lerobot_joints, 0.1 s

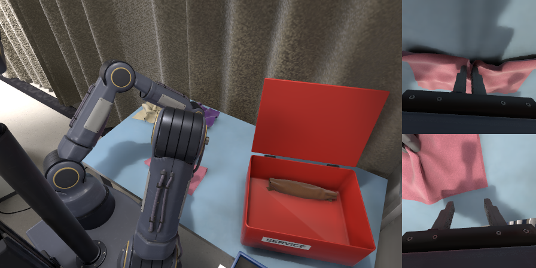R joints -40 33 -6 121 -21 40 52, 325 -29 59, 0 0 -100, 2 -100 0, 55. L joints -14 54 2 85 -13 70 29, 434 66 19, -40 -1 -92, 2 -100 0, 8. Torso joints 515. Base. Camera -23 -434 868, 53 45 -72, 65 -76 0
{"right_j1.pos": -40.1, "right_j2.pos": 33.2, "right_j3.pos": -6.0, "right_j4.pos": 120.9, "right_j5.pos": -21.2, "right_j6.pos": 39.5, "right_j7.pos": 51.8, "right_grip.pos": 50, "left_j1.pos": -13.9, "left_j2.pos": 54.2, "left_j3.pos": 2.3, "left_j4.pos": 84.9, "left_j5.pos": -13.3, "left_j6.pos": 69.9, "left_j7.pos": 29.0, "left_grip.pos": 7, "t1.pos": 515.3, "forward.pos": 0.0, "left.pos": 0.0, "turn_left.pos": 0.0}

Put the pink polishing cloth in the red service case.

{"right_j1.pos": -41.9, "right_j2.pos": 35.8, "right_j3.pos": -5.2, "right_j4.pos": 118.0, "right_j5.pos": -20.3, "right_j6.pos": 40.3, "right_j7.pos": 53.5, "right_grip.pos": 50, "left_j1.pos": -12.7, "left_j2.pos": 57.3, "left_j3.pos": 2.8, "left_j4.pos": 80.4, "left_j5.pos": -11.6, "left_j6.pos": 75.9, "left_j7.pos": 27.5, "left_grip.pos": 5, "t1.pos": 515.2, "forward.pos": -0.1, "left.pos": 0.0, "turn_left.pos": 0.0}
